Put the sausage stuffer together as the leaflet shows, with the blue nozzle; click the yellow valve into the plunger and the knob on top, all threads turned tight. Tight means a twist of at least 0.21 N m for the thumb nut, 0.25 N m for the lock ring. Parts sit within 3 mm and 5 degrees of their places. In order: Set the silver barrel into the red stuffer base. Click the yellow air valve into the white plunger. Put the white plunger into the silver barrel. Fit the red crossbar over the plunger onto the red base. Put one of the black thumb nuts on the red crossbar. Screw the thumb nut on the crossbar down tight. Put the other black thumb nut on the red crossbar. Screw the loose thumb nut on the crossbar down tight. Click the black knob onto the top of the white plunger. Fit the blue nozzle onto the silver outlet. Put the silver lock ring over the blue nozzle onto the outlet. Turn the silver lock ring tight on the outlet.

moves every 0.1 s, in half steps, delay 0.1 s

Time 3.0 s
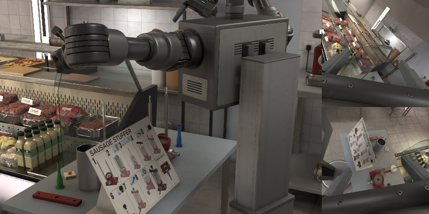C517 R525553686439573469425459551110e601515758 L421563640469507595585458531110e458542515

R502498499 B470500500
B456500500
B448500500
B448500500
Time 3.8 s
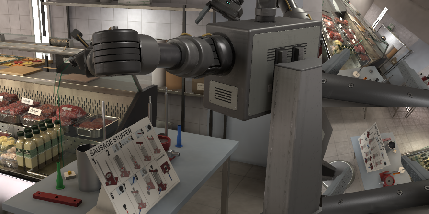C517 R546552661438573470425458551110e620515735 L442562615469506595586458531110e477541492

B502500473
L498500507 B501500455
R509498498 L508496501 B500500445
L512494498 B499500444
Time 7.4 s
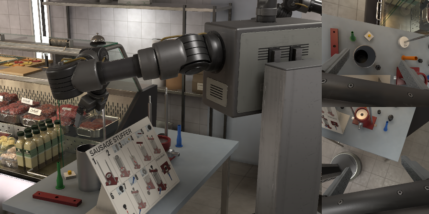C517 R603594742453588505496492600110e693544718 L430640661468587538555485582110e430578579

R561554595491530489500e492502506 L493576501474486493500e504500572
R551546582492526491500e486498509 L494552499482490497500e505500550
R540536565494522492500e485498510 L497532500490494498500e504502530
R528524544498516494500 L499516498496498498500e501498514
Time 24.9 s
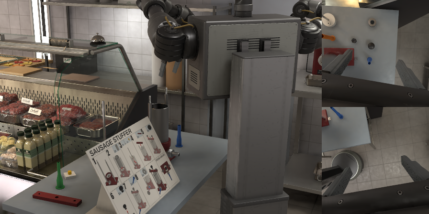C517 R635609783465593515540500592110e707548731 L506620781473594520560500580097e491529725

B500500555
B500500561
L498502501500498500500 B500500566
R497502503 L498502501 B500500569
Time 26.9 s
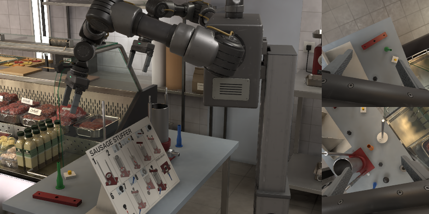C517 R472608755471593476436500577110e548548796 L417620639471594485455500589097e460529599

B500500561
B500500555
R504500502 B500500550
B500500544
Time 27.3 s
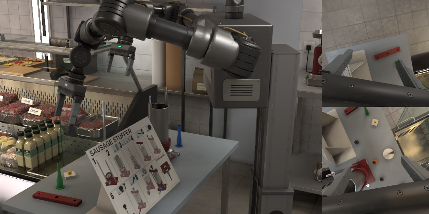C517 R451608731477593470422500562110e519548788 L420620607474594480438500579097e469529578

R503498503 B500500538
L500500503 B500500532
R501500502500502500500 B500500525
R501500502 B500500518
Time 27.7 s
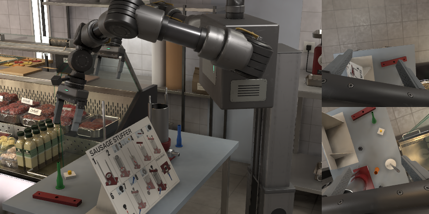C517 R442608718480593468415500553110e502548781 L424620590476594477430500571097e477529566

R503500503 L500498503500502500500 B500500510
hold
hold
hold
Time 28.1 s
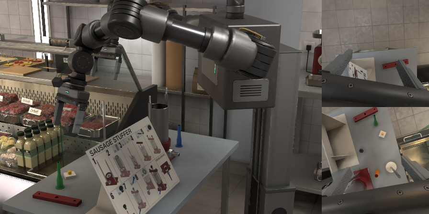C517 R440608714481593468414500552110e497548778 L425620586477594476429500570097e479529562

hold
hold
R500500497500500500460 L500500497
R497508497500504500460 L504498492500502500500
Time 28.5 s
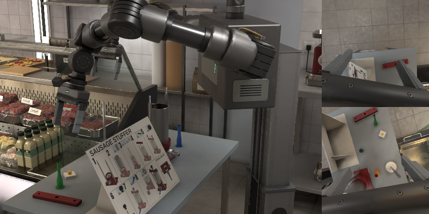C517 R440608714481593468414500552110e498548778 L425620587477594476429500570097e479529563

R494518492498508501460 L508496481500506500500
R486536486497514503500 L514494460500514500500
R478554476498522504500 L522492438500522500500
R470576466499530506500 L532488415500528503500
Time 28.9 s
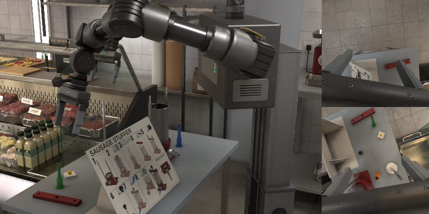C517 R438613713478592468418500558106e497549778 L427619582475594478433500575097e480528558

R462594459498538507460 L538486397500534503500
R458604454496542508460 L542484386500538503500e561474368
R456610456496544508470 L544484382500540500500e573482364
R458610457496544508500 L545482384500540500500e582506356
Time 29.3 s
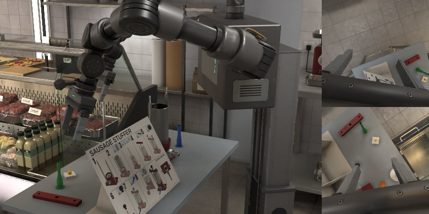C517 R431629706468591473433498574070e489557773 L433616564470594483450500587097e489523535

R456614458496546508500 L546482383498540501500
R455612457496546508500e443564433 L546482383500540503500
R455612454496546508500e444568424 L545482384500542503500e611530379
R456610456496546508500e450574419 L545484387498540501500e609540393
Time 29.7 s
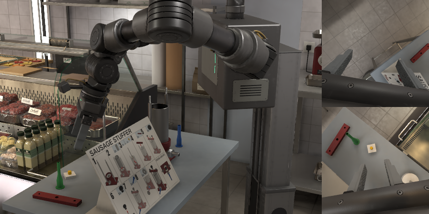C517 R421654697456588484462498592040e478568762 L443612539464593493479499598097e507524508

R458614457496546508500e456582414 L543484391498538501500e606536412
R457610460498544510500 L537486406498532501500
R461604462499542508500 L531490426498526501500
R466590468498536507500 L519492451498520501500
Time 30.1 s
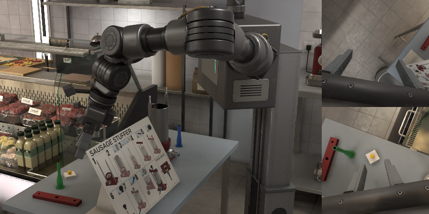C517 R413676688449586497491499600040e470583746 L452610519463593501503500600097e528531490

R473570473497530505500 L512494470500512500500
R481550482498520504500 L504498486
R488530489500512503500 L502498496
R493512498500506503500
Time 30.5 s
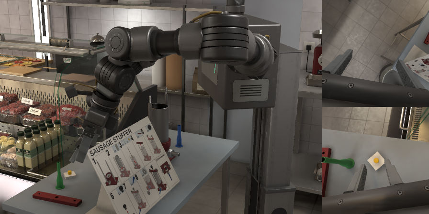C517 R409688683447584505509500600040e467595731 L454609513463593504511500599097e535533486

R499504498
hold
hold
hold
R498504501
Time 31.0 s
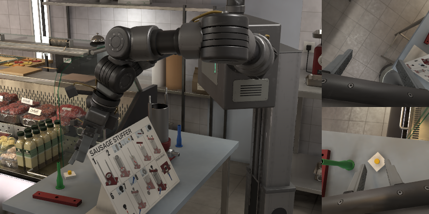C517 R408690683446584506511500599040e467597730 L454609513463593504510500599097e535533486

R496508501
R494518502
R492528499
R488538502
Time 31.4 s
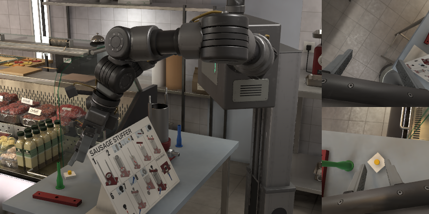C517 R407692683446584506511500599040e467598729 L454609513463593504510500599097e535533486

R487544500
R487542503
R490536500
R491524502
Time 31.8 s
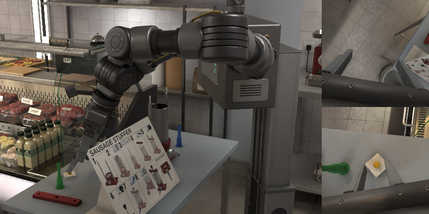C517 R404701683446584506511500599040e468602724 L454609513463593504510500599097e535533486

R497516500
R498506501
hold
hold
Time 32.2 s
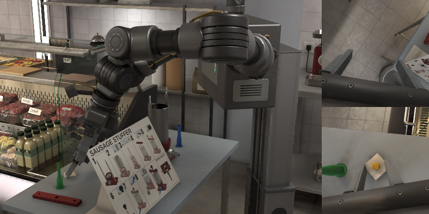C517 R404704683446584506511500599040e469605722 L454609513463593504510500599097e535533486

R500498500500500500460
hold
hold
hold
hold
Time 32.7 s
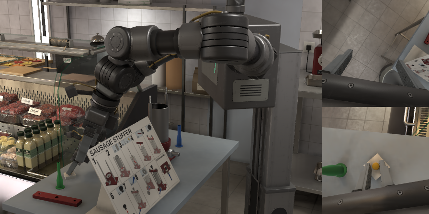C517 R404703683446584506511500599015e469604722 L454609513463593504510500599097e535533486

hold
hold
R500490500
R500478500
R500460500
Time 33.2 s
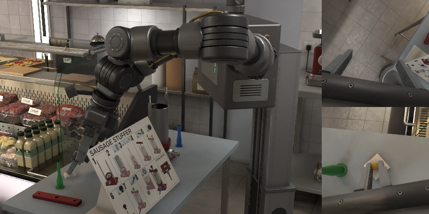C517 R404703683446584506511500599014e468604722 L454609513463593504510500599097e535533486

R500450500
R500452500
R498464501
R500484500
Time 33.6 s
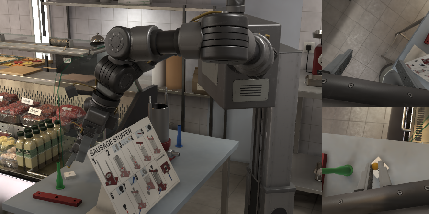C517 R404693683446584506511500599014e467599726 L454609513463593504510500599097e535533486

R500494500
hold
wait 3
R505492506e497490505
R509482514500498500500
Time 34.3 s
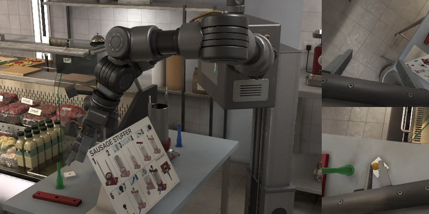C517 R404692683446584506511500599014e467598727 L454609513463593504510500599097e535533486

R515464529500494500500
R524450542500492500500
R531428560500490500500
R538416569499488498500
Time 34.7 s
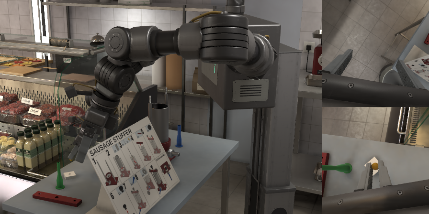C517 R406688687446584505509500600014e468593735 L454609513463593504510500599097e535533486

R543406576499486498500
R544402580500486500500
R544402580500486500500
R544402580502486499500
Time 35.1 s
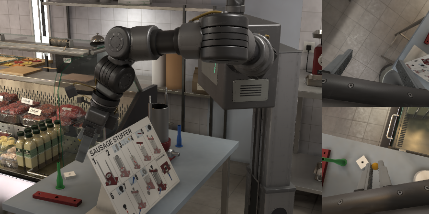C517 R414668703445584499499501600014e476580756 L454609513463593504510500599097e535533486

R544402580502486499500
R545400582500486500500e586434584
R547400583499486498500
R545402582499486498500
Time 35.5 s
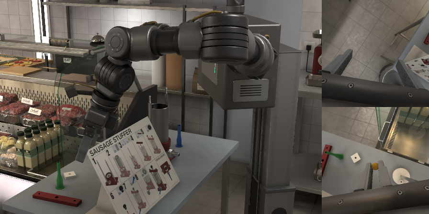C517 R422651716445584495491500600014e490568773 L454609513463593504510500599097e535533486

R544402580500486500500
R544404580502486499500
R543410578502486499500
R541424573499486498500
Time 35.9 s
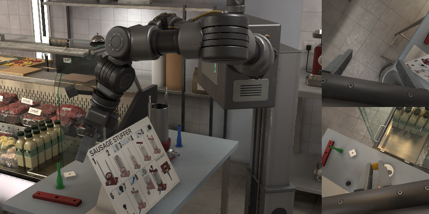C517 R432629734446584489480500598014e511560786 L454609513463593504510500599097e535533486

R533458560500486500500
R525498547500486500500
R515546531500486500500
R508584517500486500500
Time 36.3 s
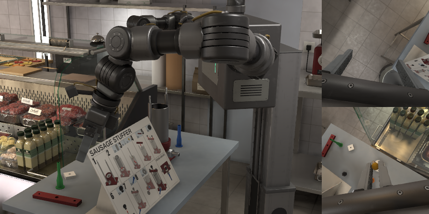C517 R439620745448584485472500596014e526559791 L454609513463593504510500599097e535533486

R504616505500486500500
R503628500500486500500
R502636499500486500500
R502636499500486500500
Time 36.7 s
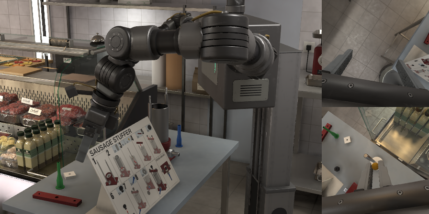C517 R440640748450584479462500592014e526562791 L454609513463593504510500599097e535533486

R502638499500486500500
R503638497500486500500e440542477
R503636497500488503500e435548470
R500626497500488503500
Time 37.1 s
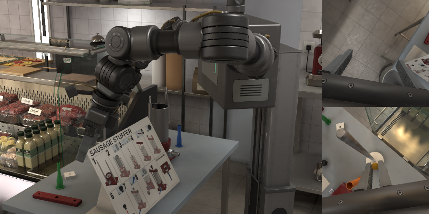C517 R441667748453584474453501588014e516568788 L454609513463593504510500599097e535533486

R503610497500490500500
R503590497500494500500
R502562499
R502540499501498502500
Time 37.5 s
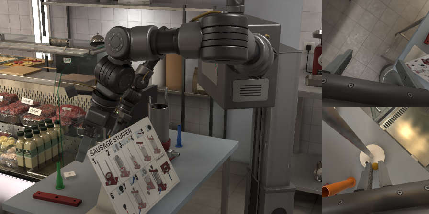C517 R441689748454584471447501585014e506579781 L454609513463593504510500599097e535533486

hold
hold
R500500500
hold
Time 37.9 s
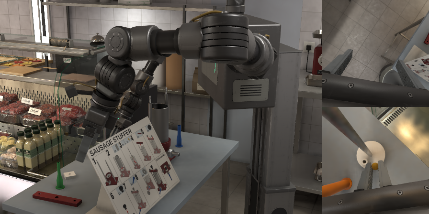C517 R441695748454584471446500584014e504582780 L454609513463593504510500599097e535533486

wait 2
R505494496
R512486493
R524474488
R534462485
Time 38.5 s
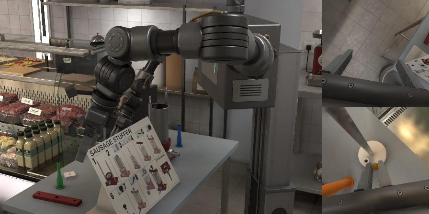C517 R442693747454584471446500584014e505582780 L454609513463593504510500599097e535533486

R545450479
R550444475
R550446475
R542452479
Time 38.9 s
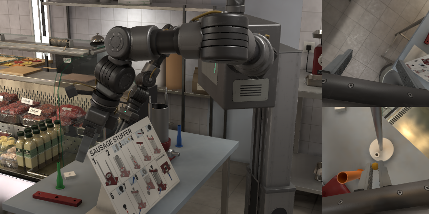C517 R450685743454584471446500584014e512575785 L454609513463593504510500599097e535533486

R529466485
R518480491
hold
R502496499
